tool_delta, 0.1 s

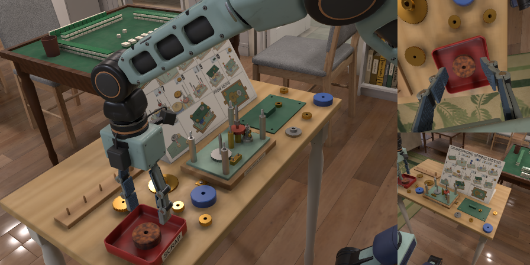R -151 528 590, 0 100 1, 85 1 -52, 68. Camera 611, -5 53 85, 100 10 0

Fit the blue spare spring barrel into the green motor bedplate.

R543508471499500501507
